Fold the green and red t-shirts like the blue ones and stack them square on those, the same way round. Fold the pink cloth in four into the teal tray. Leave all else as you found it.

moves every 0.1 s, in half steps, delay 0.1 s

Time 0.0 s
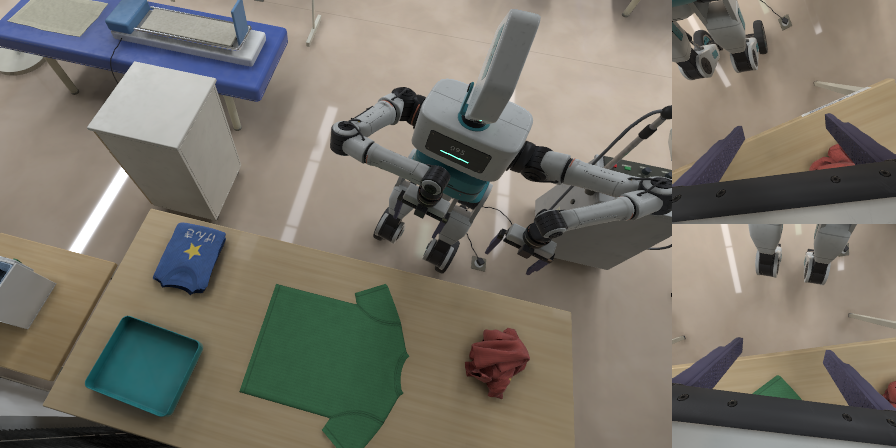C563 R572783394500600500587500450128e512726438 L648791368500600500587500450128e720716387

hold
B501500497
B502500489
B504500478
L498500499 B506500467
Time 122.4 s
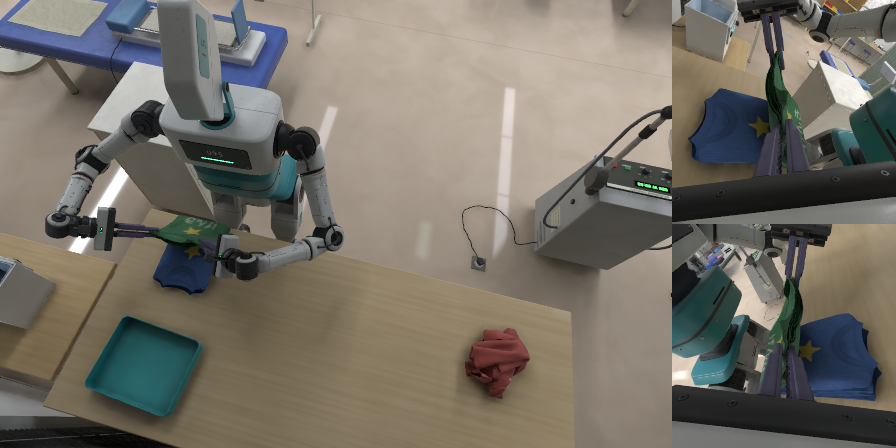C563 R360791384585550518483557420007e298775444 L397791376430551551517443580007e499786383

R493532467506502500500e506500472 L493532467505500498500
R493534469505500498500e511506470 L493532469505498498500
R494534472504500500500e508500473 L494532470504498500500
R494532472504500500500e504494474 L494534472504500500500
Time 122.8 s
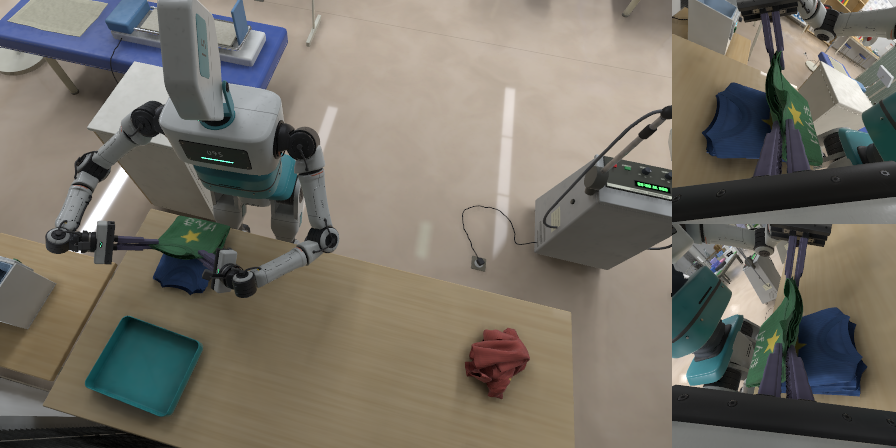C563 R359799377585548520484561422007e300776437 L396799369431549553517439578007e496786382

R494530472504502500500 L494532472505500498500
R494532472504502500500 L493532474
R495534474504500500500 L495532474503500497500
R494534476504500500500 L496534477505500498500
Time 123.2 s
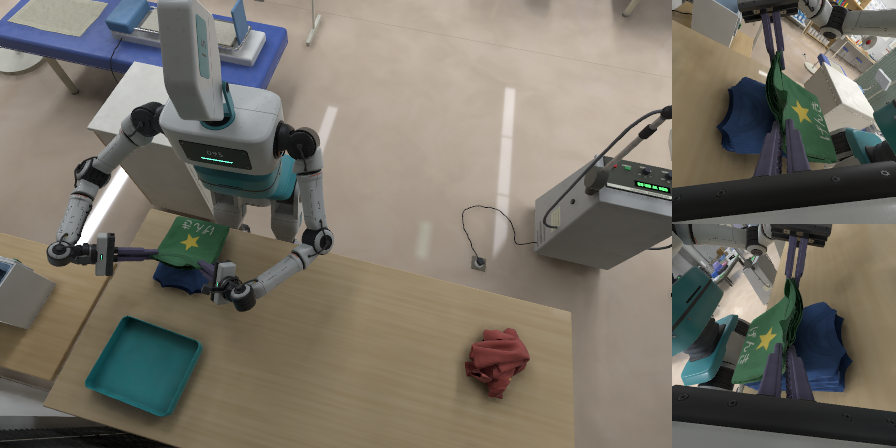C563 R358806371585547522484564425007e303776431 L394806363431547555517437575007e491785380

R493532478504500500500 L496534477504498500500
R495530479504500500500e514498475 L495532479504498500500
R498526484e506492479 L498526484
R498520489502500501500e503492486 L497518490503500499500
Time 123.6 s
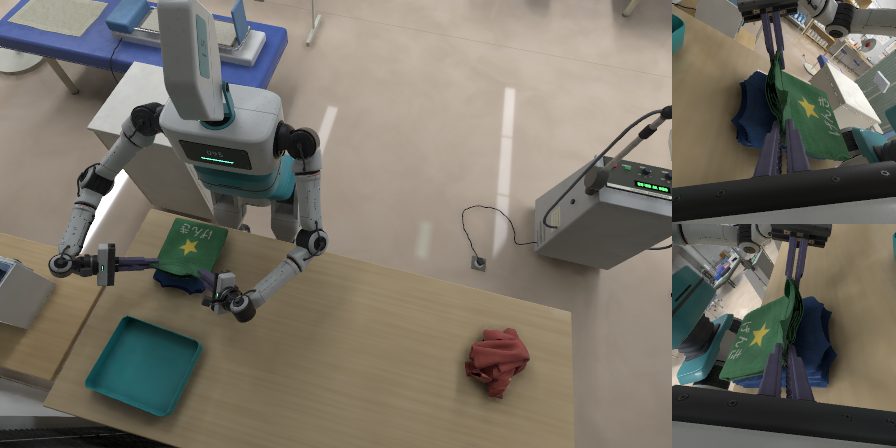C563 R357813367586545524485567427007e306776425 L393813359431546557516434573007e486784379

L500510496501500498500
hold
R500500500 L501500498
hold
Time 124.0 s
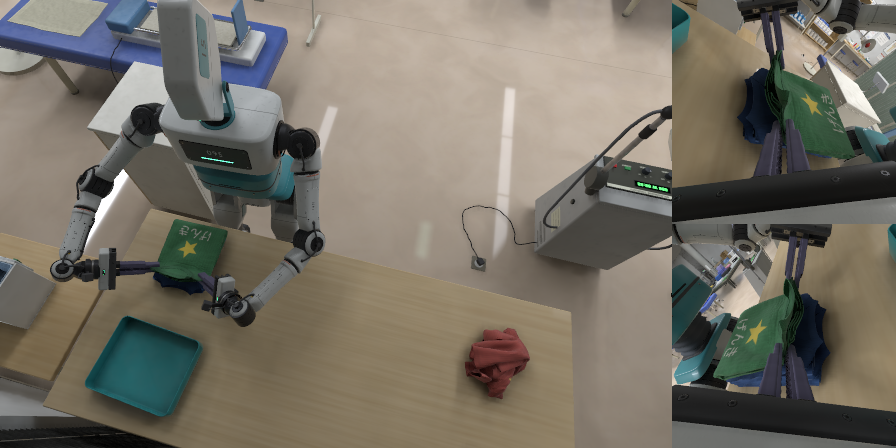C563 R357814366586546524485567427007e306776424 L393815358432546557516433573007e486784379

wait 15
L500498500
R499496502500500500509 L499496502500500500509
R499494502 L501494503
R499494502500500500517 L501494503500500500517
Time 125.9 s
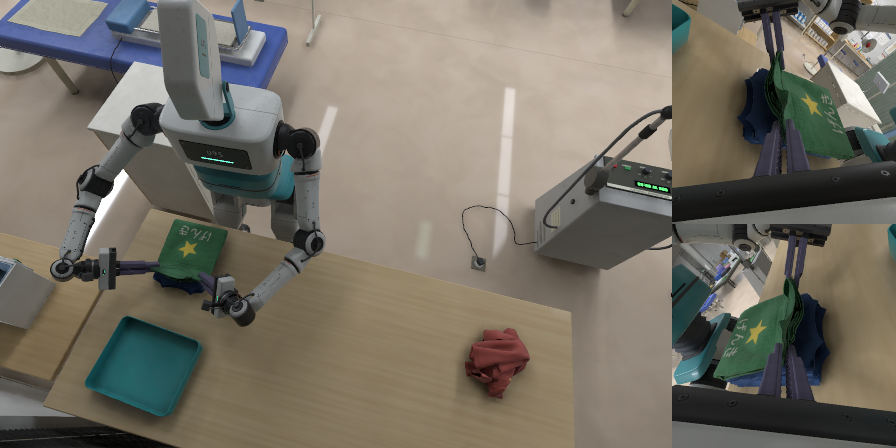C563 R356814366586546524485567427007e306776424 L393814358432546557516433573015e486784379

R500494500 L500496500
L499498497
R495498492496500500500 L500498489497500501500
R491500484493500502500 L501500481493500502500
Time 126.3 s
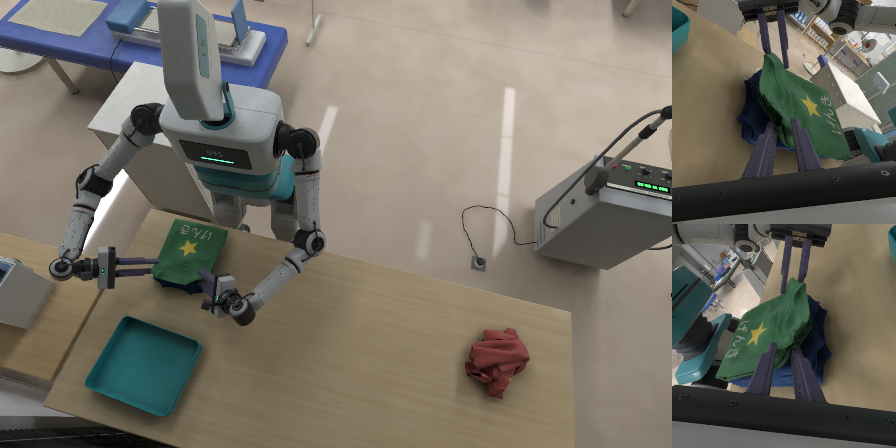C563 R356813366586546524485567427024e306775424 L393813358432546557516433573024e486783378

R488502476493500502500 L501500475493500502500
R485502471493500502500 L501500468493500502500
R484502470493500502500 L504500467493500502500
R480500473492500503500 L508500467491500501500
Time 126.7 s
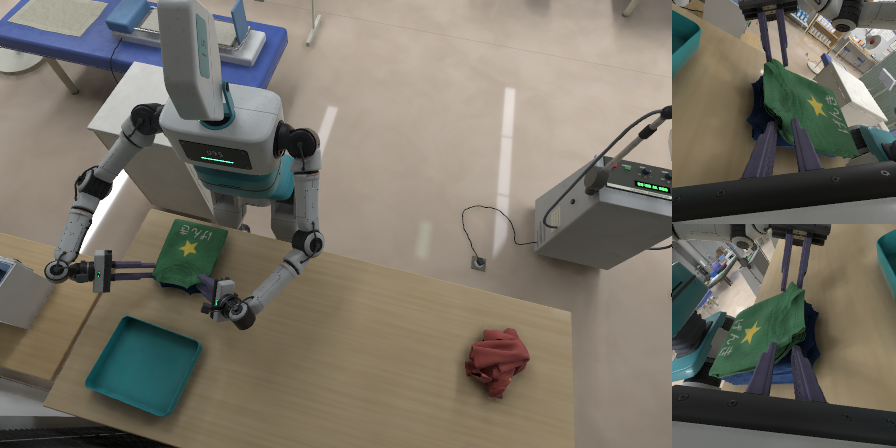C563 R353813360585548521484562423024e307774419 L394813352431548554517438576024e484781376

R471500476488500504500 L517500466489500502500
R464498477486500503500 L524498466486500503500
R465494486484500507500 L525496473483502500500
R470490495483498511500 L524490481480504497500
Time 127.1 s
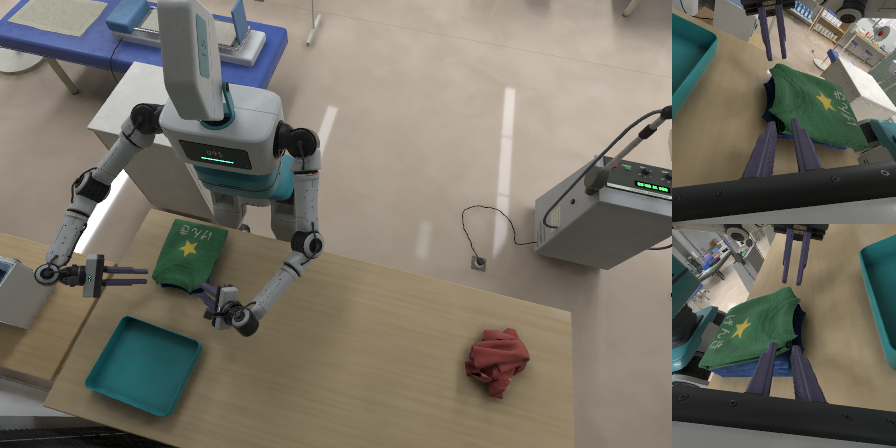C563 R347813355584551517483555418024e307771417 L398813345430552550518445582024e486778374

R476478501481496516500 L523478492475504493500
R479464505479494520500 L522464498471506491500e530492499
R482448512478492524500 L523448502472508489500
R485438518479492522500 L519438507474508490500
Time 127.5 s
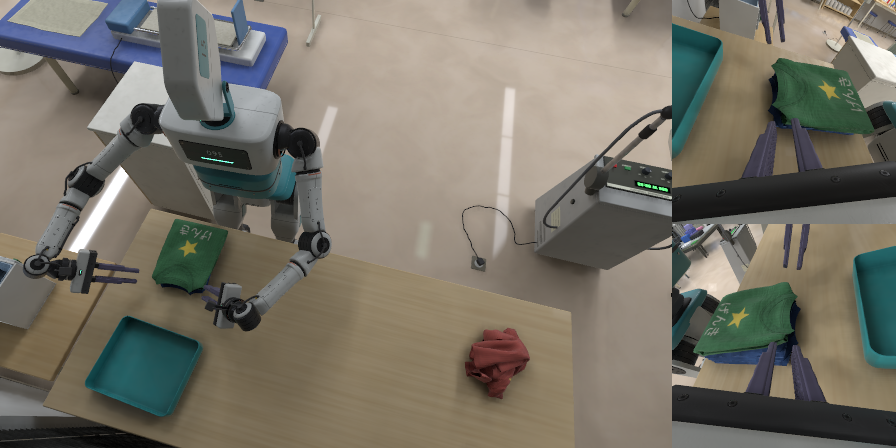C563 R342807356576564511480539410024e300766424 L403807343435564541519461590024e493775373

R490442515483494517500 L515442510478506491500
R495454513489496511500 L511454511483504494500
R499476508494498504500 L506476507
hold
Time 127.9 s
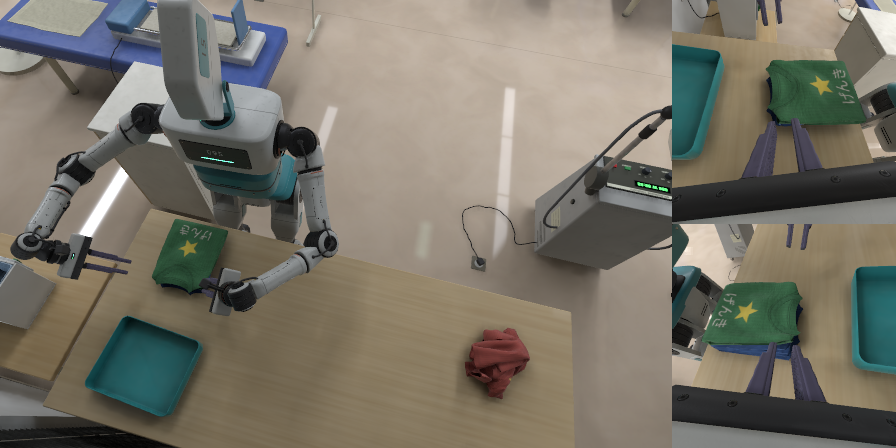C563 R340796359567574506479526406024e296762429 L406795345441574532520475595024e497771371

R500500500
hold
R502498501500500500500 L500500500498500499500
R506496502497500503500 L508496501495500496500
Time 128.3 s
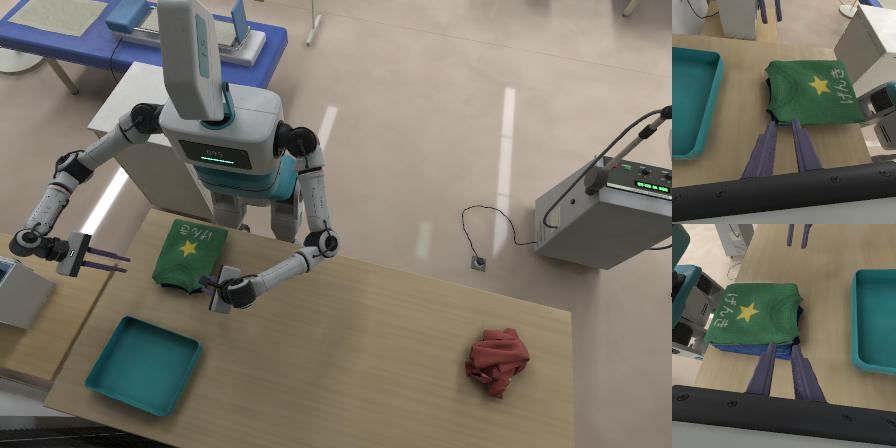C563 R340795359567574505479526406024e296762429 L406795345441574533520474594024e497771371

R509492505493498506503 L516494502490500492503
R514486509490498509500 L526490504483498487500
R517482511488500510505 L535488505479498483505
R519482512485500511500 L538486506477498481500
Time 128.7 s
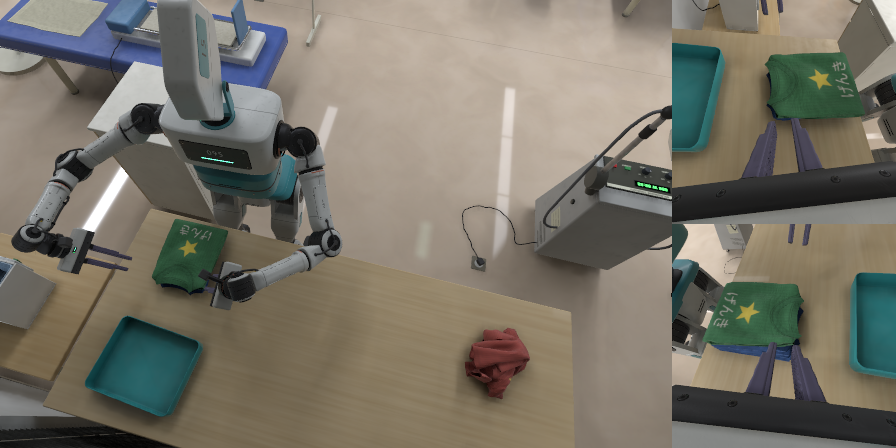C563 R342793360563577502479519404029e293760433 L410794345447581525517482597024e501769371

R520482510485498511500 L540486507477498481507
R520480510485498511500 L539486504477498481500
R519480512485498511504 L539486504477498481500
R519480512485498511500 L538486506477498481500e522470493
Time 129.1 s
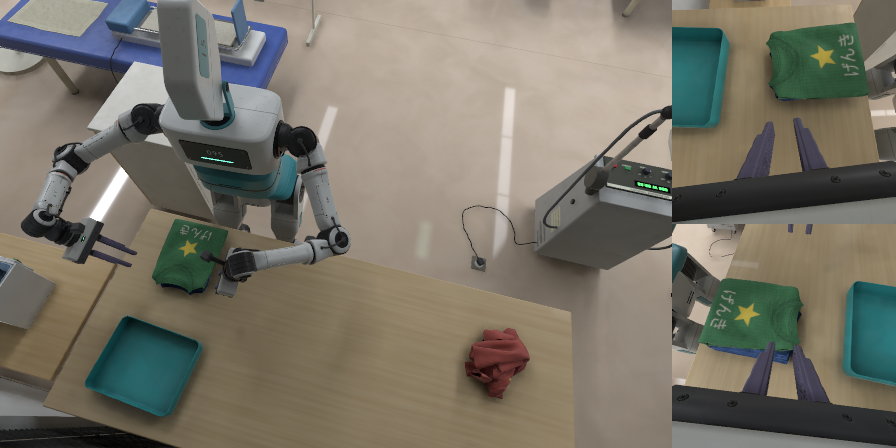C563 R346789363556583492479506402033e291758437 L419791347459591508514497599031e506764370

R520480510485498511500 L539484504477498481504e529456492
R520480510486498509500 L541484505477498481500e526452493
R521480512486498509504 L541482505477498481500e526446493
R521480512485498511500 L539482504477498481500e520446493
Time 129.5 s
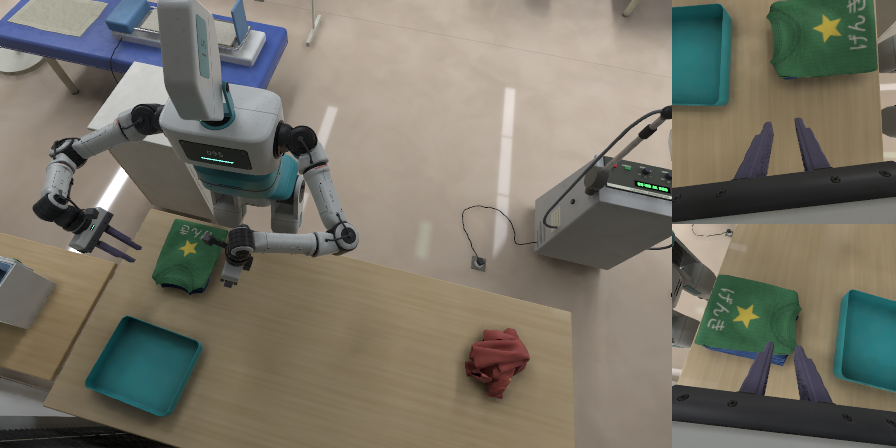C563 R351784366548586482480491402037e289756440 L429787348475596489513515598035e513754369

R520478510485498511500 L539482504477498481504e517448494
R518478509485500511500 L538482506477498481500e515446495
R520480510488500510503 L538482506479498481500e508450497
R516484508488498508500 L533486504484498485500e503462499
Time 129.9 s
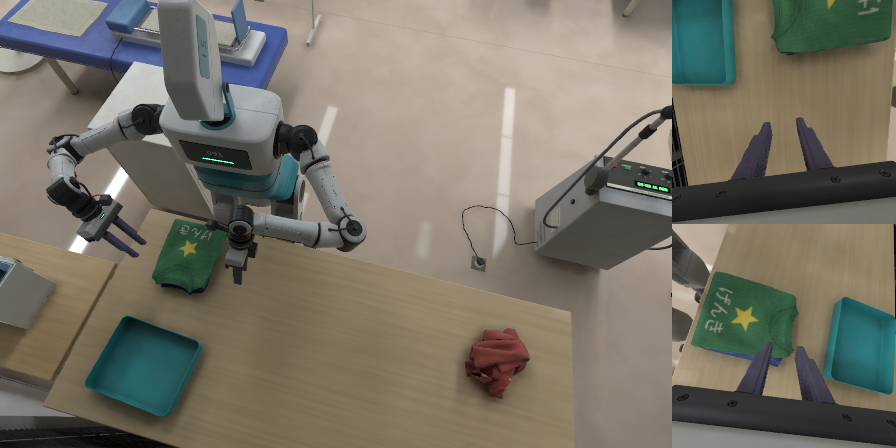C563 R355780367541587474482479404040e289753441 L436783349487596473514528595039e516742368

R512490507492498505500 L523490502489498489500e501474498
R505494504497500503500 L513496501494500493500e503482499
Le498494499
hold
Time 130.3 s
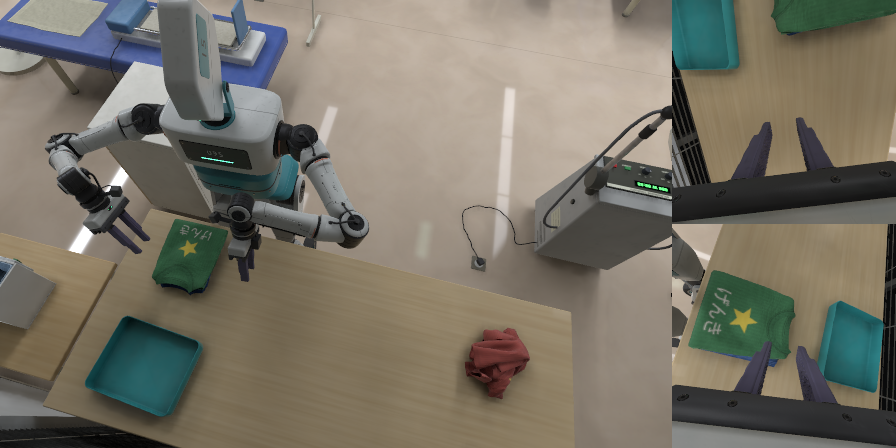C563 R357778369538587469483474405040e289753440 L440782349494594466516534593039e517739368

hold
B499500503
B497500510
B494500522
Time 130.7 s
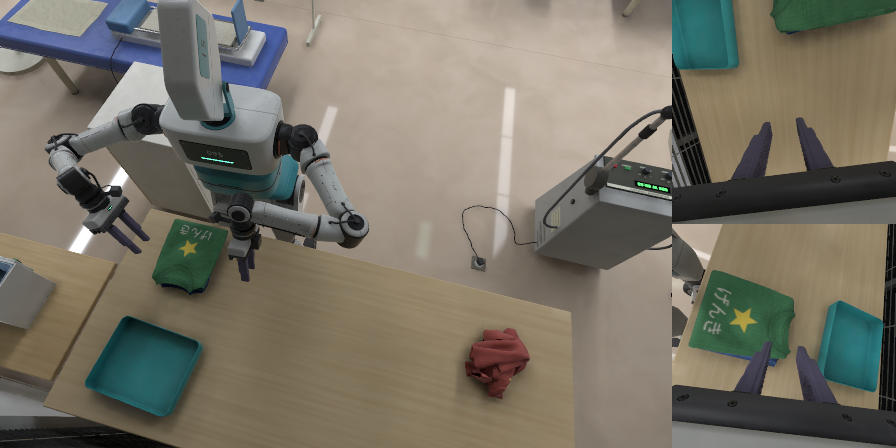C563 R358778368538587470484474405040e289753439 L441782350494594466515534593039e518739369

R503500499 B491500534
B488499545
L502500501 B485499554
B483499561
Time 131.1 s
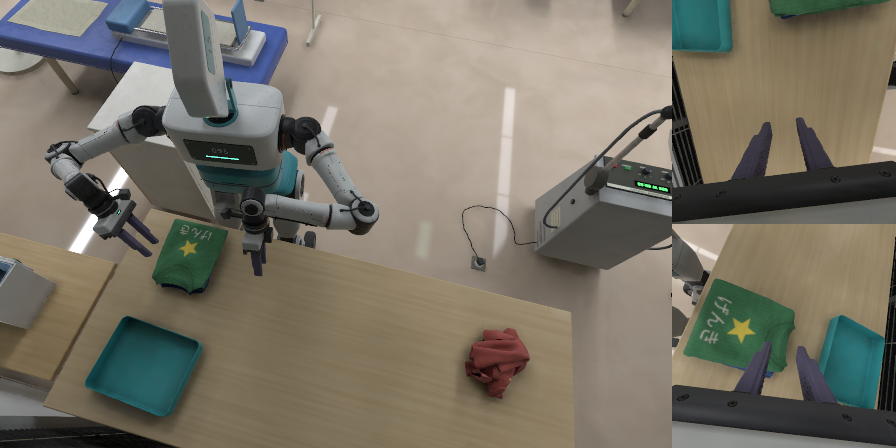C563 R369778366541588475495474403040e293753427 L454782357498594466505534594039e529739387

R502500501 L501498503500498500500 B481499568
R502500501500498500500 B480499573
B480499576
B479498577
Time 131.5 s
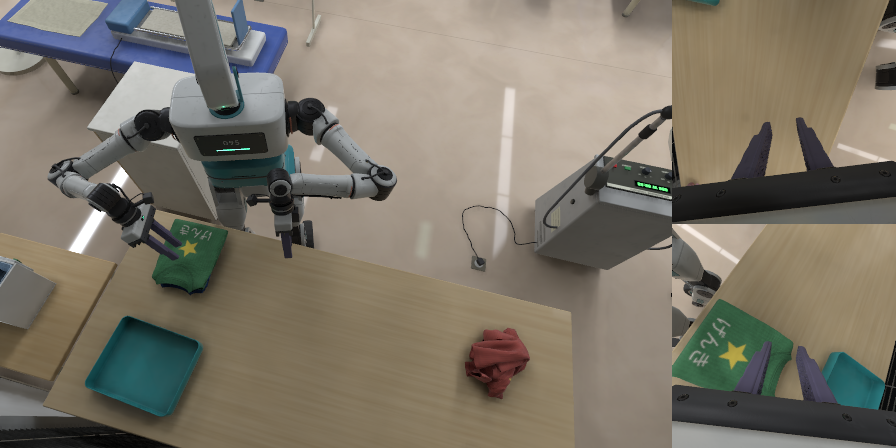C563 R390778365546588484516475405040e304753407 L475781374505594466484534593039e542739421

B479498577
L500500500 B480499575
B481499571
B483499564
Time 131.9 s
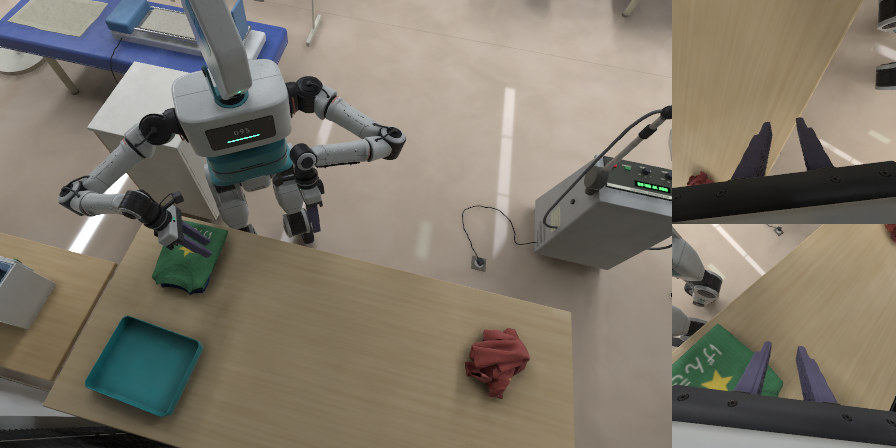C563 R414778369548588495538475411040e319753391 L494781397513594468463534586039e549739458

B485499556
B487499548
B489499538
B493500527
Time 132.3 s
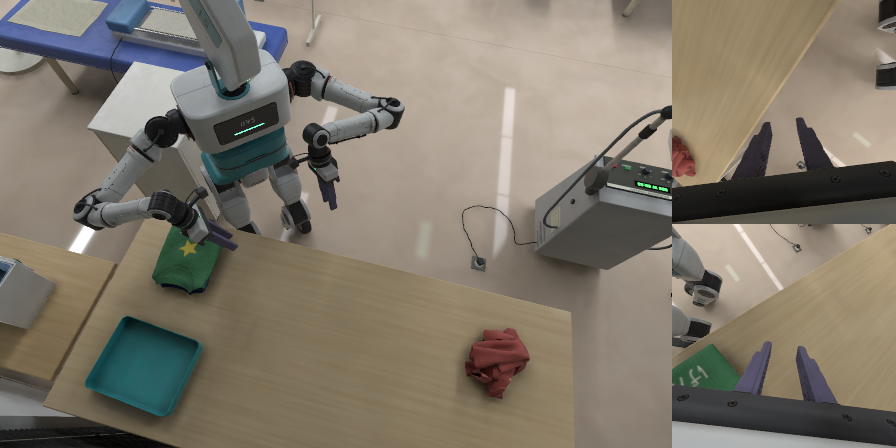C563 R429778375548588503552474418040e331753382 L504781416518594471450534579039e548739482

R498500499 L499500497 B496500515
R499500497500502500500 L500500496500502500500 B499500507
L499500497 B500500509
B501500519
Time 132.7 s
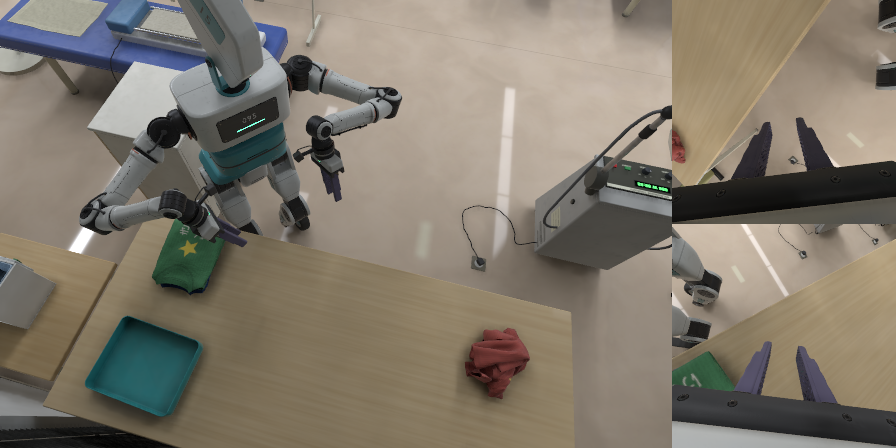C563 R433778377548588505555474420040e334753379 L505781421519594472447534577039e547739488

B501500531
L501500503 B501500542
L501500503500498500500 B502500552
R502500501 B502500560
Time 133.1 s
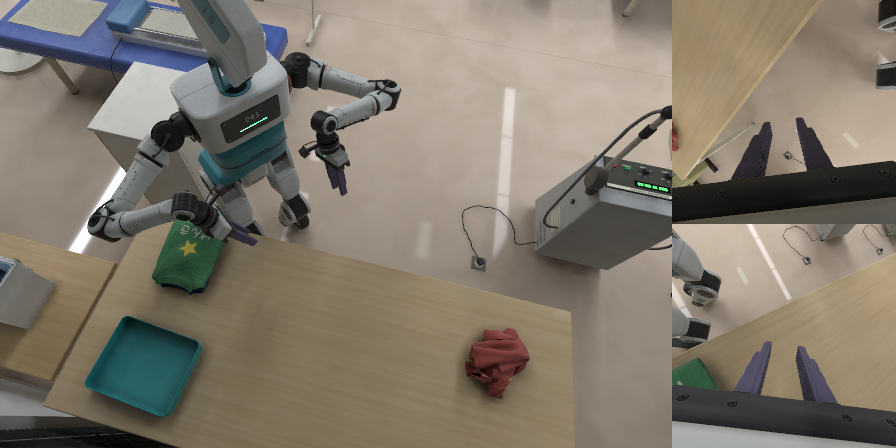C563 R444778378547588510563474426040e348753370 L512781430522594474439534571039e547739503

B502501567
B503501573
B503500576
B503500577
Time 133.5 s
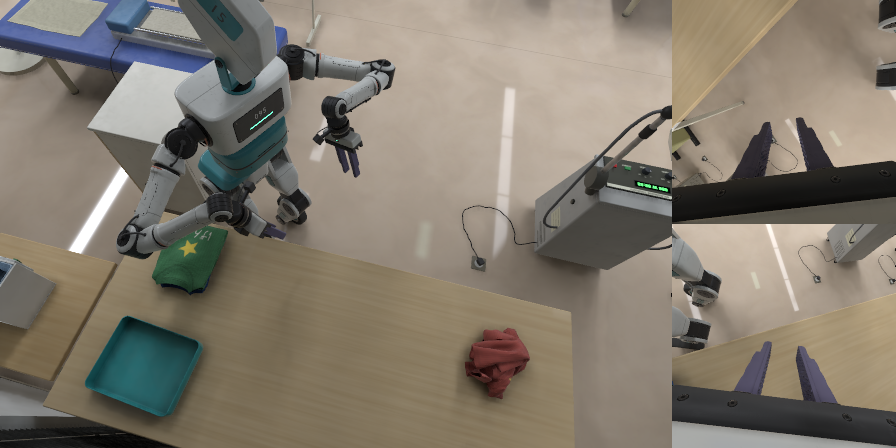C563 R468778386544588519577474441040e377753357 L523781451527594479425534557039e541739530

R500500500 B502500577
L499500502 B502500576
B502500572
B503500566
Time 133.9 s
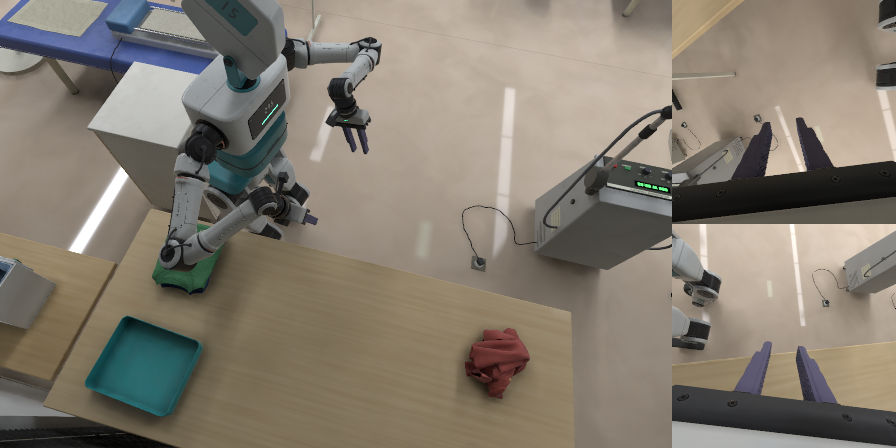C563 R490778400538588529588475460040e408753350 L529781475531594486414534538039e528739557

B503500559
B502500550
R498500499 L501500498 B501500540
B501500530
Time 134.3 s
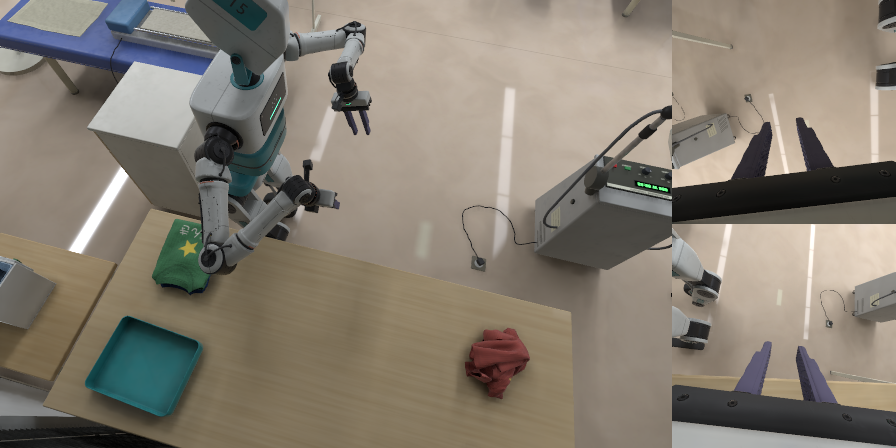C563 R505778413533588535594475476040e430753350 L530782494533594491409534522039e517739572

B501500519
B501500508
R499500497 L499500497 B503500501
B509500499
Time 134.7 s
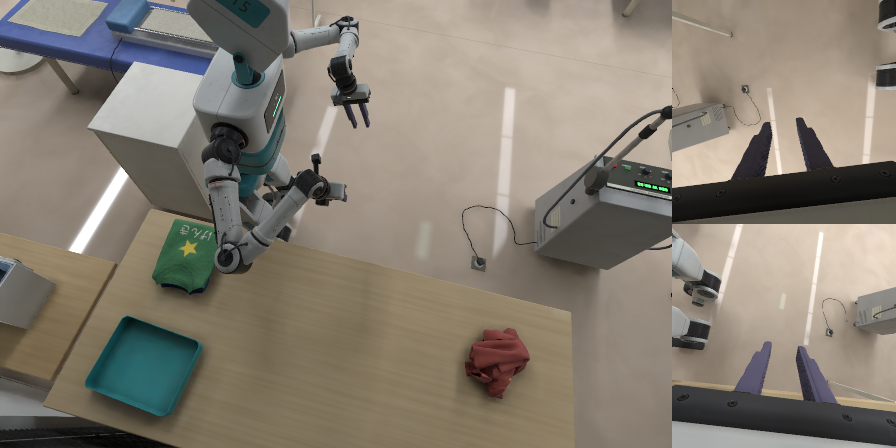C563 R509778417531588537595474481040e435753350 L530781499534594493408534518039e515739575

B517500500
B525500501
B531500501
B537500500
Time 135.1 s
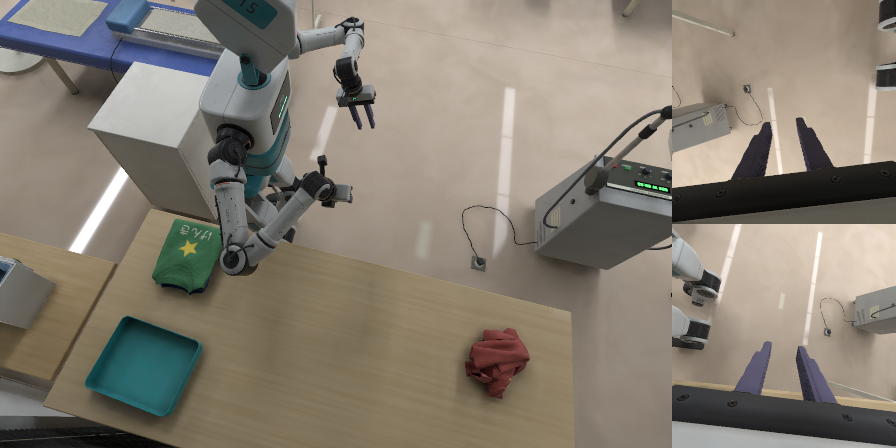C563 R517778415531588537595474481040e445753348 L538781497534594493408534518039e524739573

B543500500
B549500501
B554500501
B558500501
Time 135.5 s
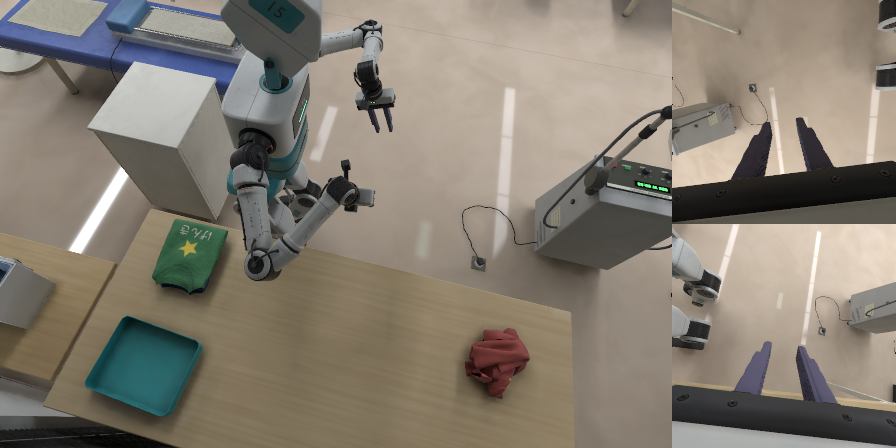C563 R536778411531588537595474481040e466753344 L557781493534594493408534518039e545739569

B562500501
L502500501 B565500501
B568500500
B570500500
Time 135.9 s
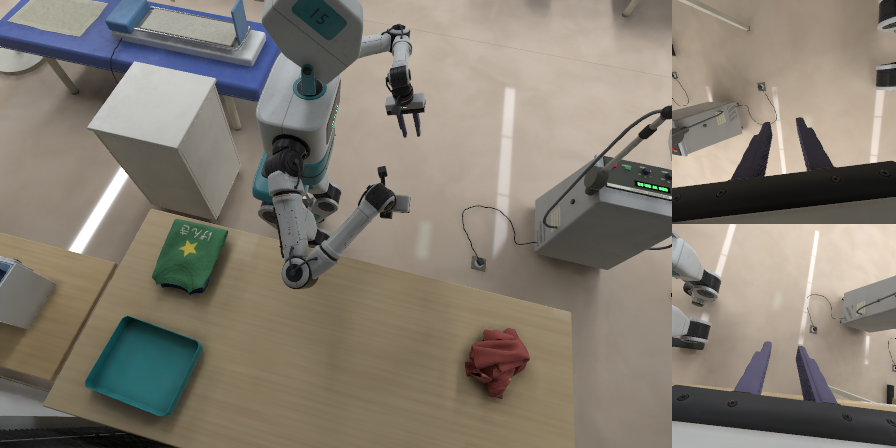C563 R563778406531588537595474481040e494753338 L585781488534594493408534518039e572739564

B571500501
B572500501
B572500501
B571501501
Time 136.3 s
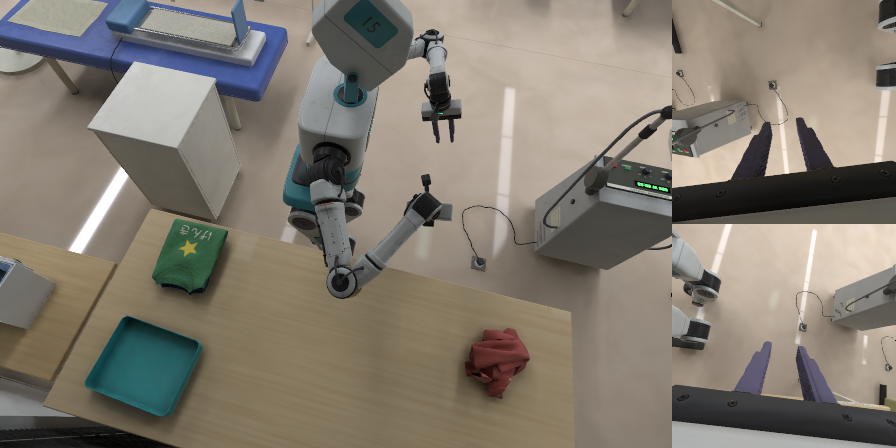C563 R594778400531588537595474481040e525753332 L616781482534594493408534517039e603739558

B569501501
B567500501
B564500501
B560500500
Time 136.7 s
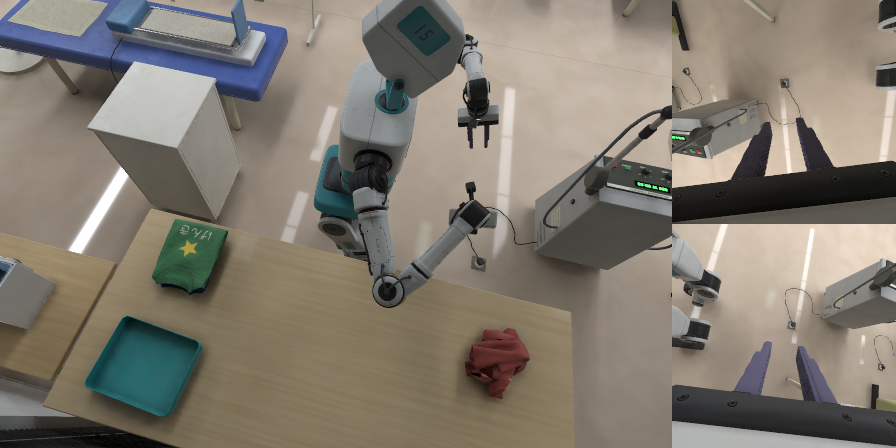C563 R624778394531588537595474481040e555753327 L645781477533594493408534517039e632739553

B556500500
B551500501
B546500501
B540500500
